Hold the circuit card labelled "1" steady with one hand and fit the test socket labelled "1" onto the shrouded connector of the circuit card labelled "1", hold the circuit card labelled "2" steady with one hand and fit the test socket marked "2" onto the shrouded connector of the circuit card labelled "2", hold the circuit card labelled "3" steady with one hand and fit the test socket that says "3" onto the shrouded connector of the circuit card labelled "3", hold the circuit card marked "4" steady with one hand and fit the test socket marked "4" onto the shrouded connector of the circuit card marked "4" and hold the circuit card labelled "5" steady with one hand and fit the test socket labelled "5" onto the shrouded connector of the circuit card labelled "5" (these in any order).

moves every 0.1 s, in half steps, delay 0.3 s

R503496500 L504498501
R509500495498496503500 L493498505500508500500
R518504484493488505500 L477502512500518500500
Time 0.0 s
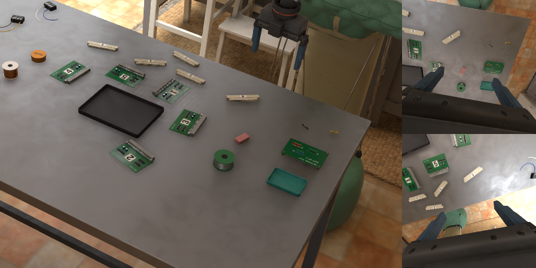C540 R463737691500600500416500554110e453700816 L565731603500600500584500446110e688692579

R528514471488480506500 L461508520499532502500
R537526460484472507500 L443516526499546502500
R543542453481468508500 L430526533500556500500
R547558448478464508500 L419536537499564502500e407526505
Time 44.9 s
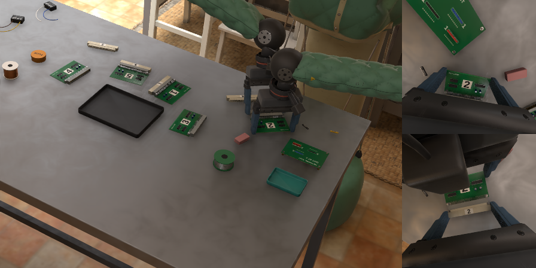C540 R569784616508593463402500479110e466703709 L572786599499600503402500479110e697719579

R496498515528502507500 L502496488
R496496525550500512500 L505494478
R497494526548500510500 L506494479
R500494523538500507500 L504496485
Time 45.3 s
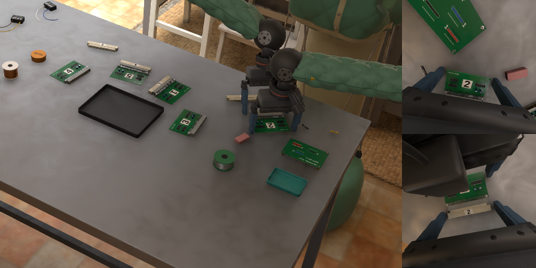C540 R568785617506596472402500480110e468701707 L573786598500600503402500479110e697719579

R499494514522500505500 L501496493497500500500
hold
hold
R499498504
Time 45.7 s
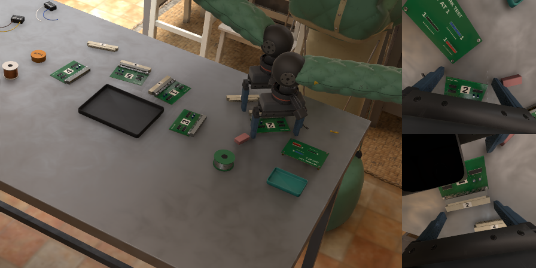C540 R568784621500600499402500480110e474696699 L573785594499600502402500479110e698719579

R500498503500500500460 L500496503500500500460
R500498503500500500460 L502498501500500500460
R500498503500500500460 L500498503500500500465
R500498503500500500469
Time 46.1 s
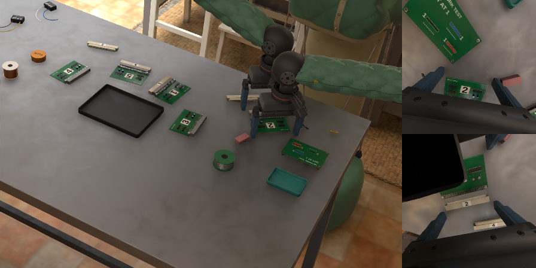C540 R568784621500600500402500480110e474696699 L573785594499600502402500479102e699719579

hold
hold
R499496502
R500496500 L499500504
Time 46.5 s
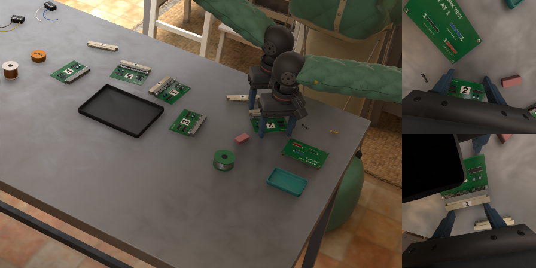C540 R568784621500600500402500480066e474696699 L573785594499600502402500479067e699719579

R501498496 L499502507
R502500494 L498500512
R502500491498500499500 L497498513503500500500
R504500485496500499500 L495500519
R503502480 L494500523506500502500
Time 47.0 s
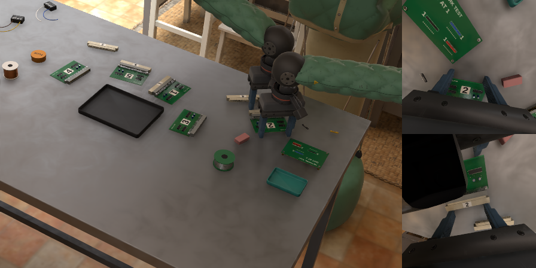C540 R568784621500600500402500480066e474696698 L573786595499600502402500479067e699719579

R506504477494500498500 L493500528507502501500
R506504474491500498500 L493500531509502502500
R506506474 L492500532
R506506474490502497500e505512491 L493500535510500500500
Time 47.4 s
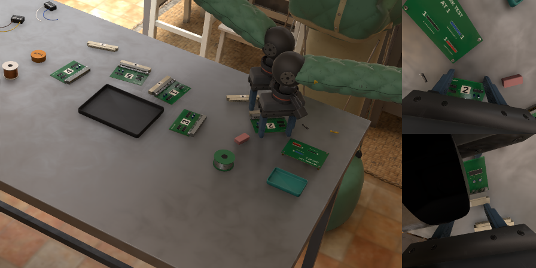C540 R568784619500600501402500480066e475697697 L573786595499600502402500480067e698719579

hold
L491500534
R504502483491502498500 L493500525509500502500
R502500491496502499500 L495498516504500501500
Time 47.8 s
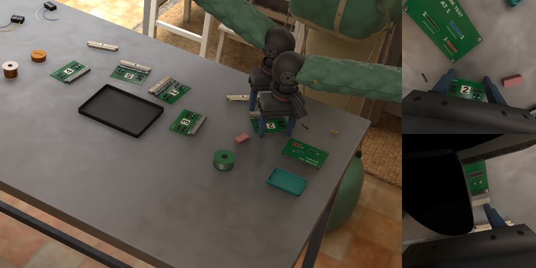C540 R568784619500600501402500479066e475696697 L573786595500600501402500479067e698719579

R501498498 L498496509
R499498504496500499500 L499494504504500501500
R498498506 L499494502
hold
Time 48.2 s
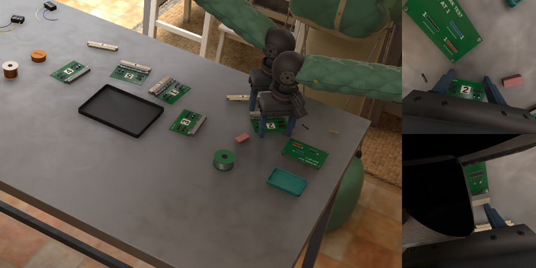C540 R568784619500600502402500480066e475696697 L573786594500600501402500480067e698718579

hold
L500496503
hold
hold
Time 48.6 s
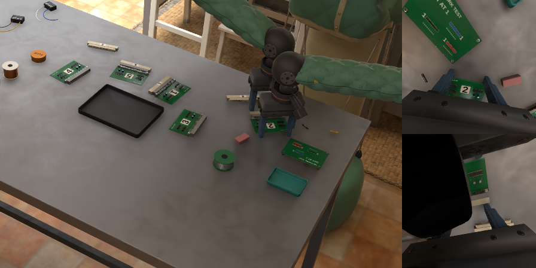C540 R568784620500600500402500480066e475696698 L573785594499600502402500480067e699719579

R500496503500500500540 L500498503498500499540
R500496503500500500540 L500496503498500499540
R499498504500500500540 L500496503500500500540
R499498504500500500531 L499498502500500500531
hold
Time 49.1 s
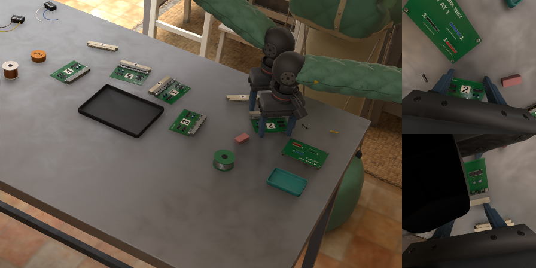C540 R568784620500600500402500480068e475696698 L573785594500600502402500480069e698718579

hold
R499494507 L501496506
R494476533 L498496516496500499500
R487460561 L494496526488500498500
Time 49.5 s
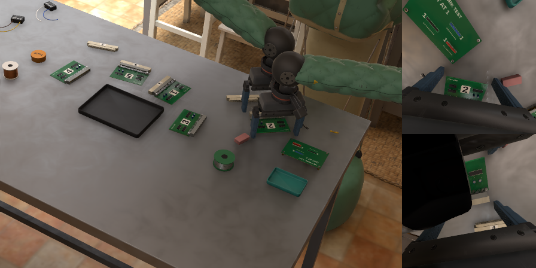C540 R568784620500600500402500480110e475696698 L573785594500600502402500480110e698719579

R486458566 L492496532487500497500
R489466552 L493496528490500497500
R495480529 L498500516494500498500
R500492510 L501502506
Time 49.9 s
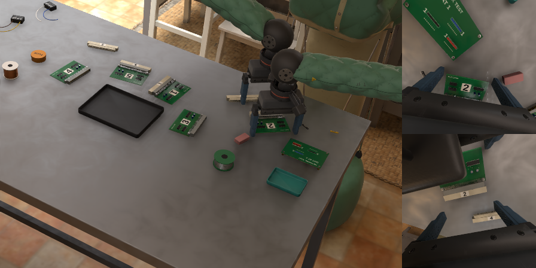C540 R566779628500600500402500480110e470692705 L573785598500600497402500480110e695718579

hold
hold
hold
hold
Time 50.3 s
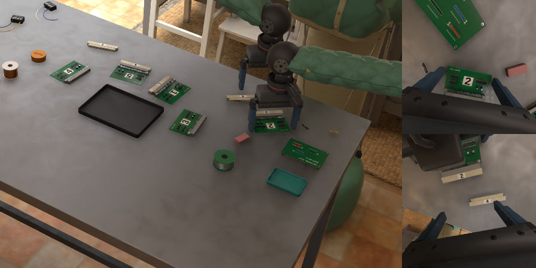C540 R565775633500600500402500480110e468691708 L572786600502600493402500480110e694718578

R499498504
R499498504
R499498504
Re500502500
Le490502500
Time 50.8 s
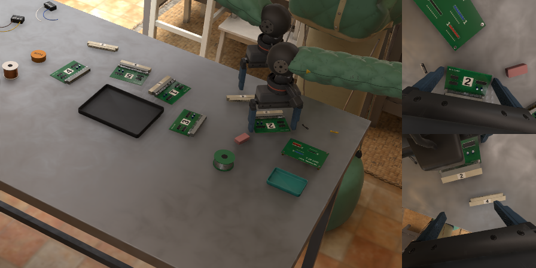C540 R565776634500600500402500480110e468691708 L572786600502600493402500480110e694718578

hold
hold
L499498504499500502470
hold
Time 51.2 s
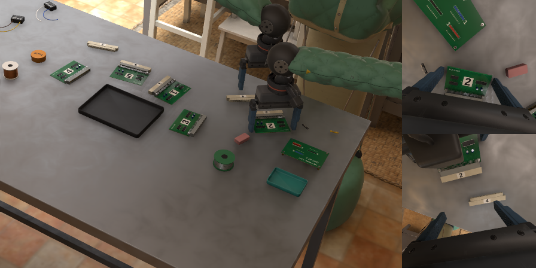C540 R565776634500600500402500480110e468690708 L572785600502600493402500480110e694717578

hold
L499498502
hold
hold
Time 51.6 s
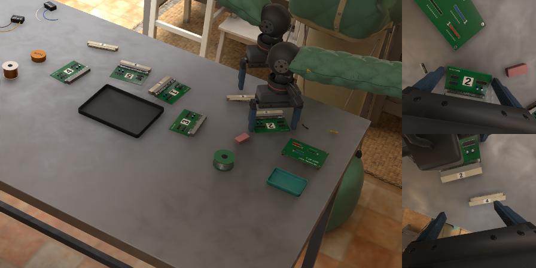C540 R565776634500600500402500480110e468690708 L572786601501600493402500480100e694717578

L499486502
L499468502
L485448496500504500500
L464432487501510498500
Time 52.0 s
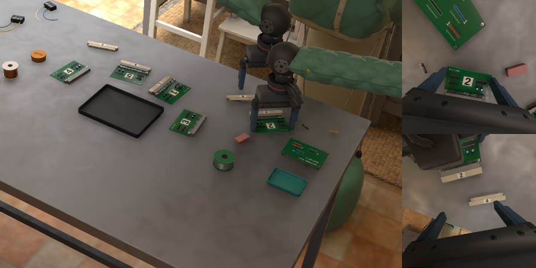C540 R565776634500600500402500480110e468690708 L572785600501600493402500480099e694717578

L434440473500518497500e434470496
L406466458498526499500e409480499
R498498503 L386484450499532502500
L383492448499534502500
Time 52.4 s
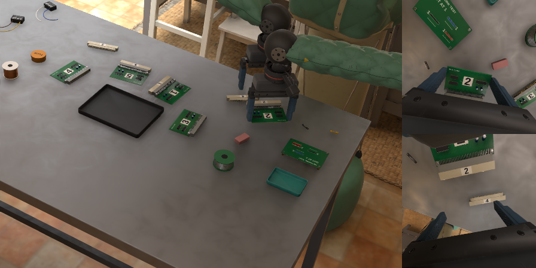C540 R565776634500600500402500480110e468690708 L561772595501600493400501490099e687711578

L383498448499534502500
L385496449499534502500e387506517
R503496502 L388496448499534502500e386504524
L386496447499532502500e384510530
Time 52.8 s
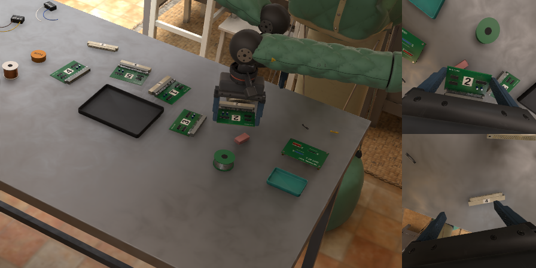C540 R565776634500600500402500480110e468690709 L538771585500600493401501513099e665710579

L386498447498532503500e376514537
L386500447498534503500e374518545
L386496447499534502500e367514557
L390494448497532500500e354512570
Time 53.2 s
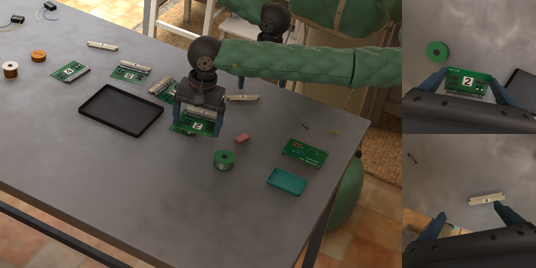C540 R565776634500600500402500480110e468690708 L510772572498600494409500540099e641710585

L399502453496530502500e357520580
L413514458498526503500e365524589
L432526466498520503500
L458542479497514500500
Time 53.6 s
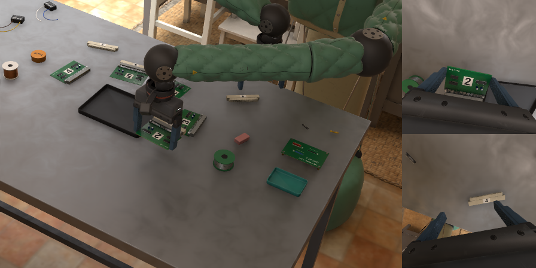C540 R565775634500600500402500480110e468690708 L485772561496600495421500561099e613711598

R503496500 L480550489497508500500
L495544496499504502500
L504530498
L505514504
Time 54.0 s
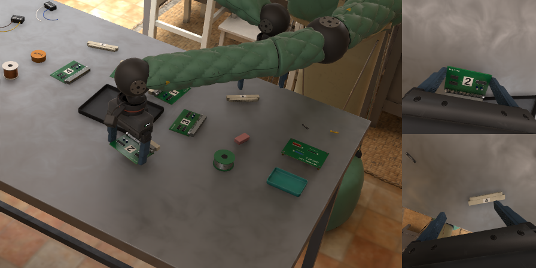C540 R565775634500600500402500480110e469690708 L476781557496600495427500568099e596716612

L506504505
hold
hold
hold
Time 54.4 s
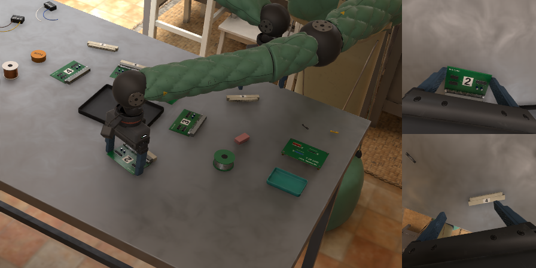C540 R565776634500600500402500480110e469690708 L476786556495600495427500568099e594719613

hold
hold
R506498499
R508496496
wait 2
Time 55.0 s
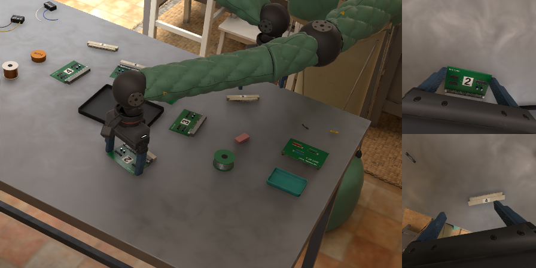C540 R565776634500600500402500480110e469690708 L476786556495600495427500568099e594719613

hold
L506496505500500500511
hold
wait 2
R501494498500504500500 L505490504
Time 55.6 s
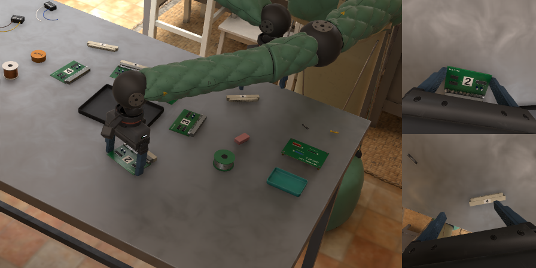C540 R565775634500600500402500480110e469690708 L476786556495600495427500568099e594719613

R495484493500512500500 L505472504
R484476488500522500500 L512452504
R472480480500538500500 L526434506
R461486472500554500500e493500512 L541430510e533472475
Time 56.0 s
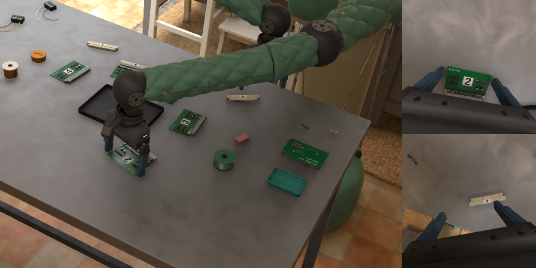C540 R565775633500600500402500482110e469690708 L476785556495600495427500568110e594718613

R450492463500568500500e494500511 L555452511
R444496458499574502500 L560478515
R441498455499576502500 L550494512500500500500
R440496457500576500500 L529496508
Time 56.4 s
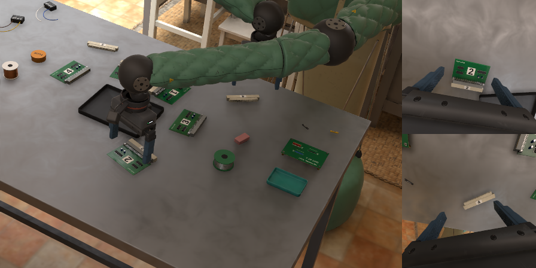C540 R558771628501600500401501515110e467687711 L482772557495600494427500568110e607711603

R440498460500574500500e498508499 L515498507
R441498458499576502500e502504494
R444496458499576502500e505506491
R444498458500578500500e503508493
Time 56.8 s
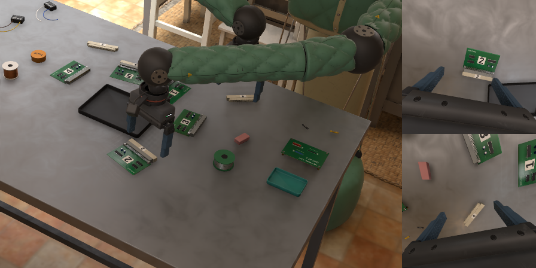C540 R542772617501600500431500572110e466688714 L490771559495600494427501568110e616711597

R443496457500576500500
R444496458499574502500 L504496501
R449500462499570502500 L504496501
R453504465499562502500
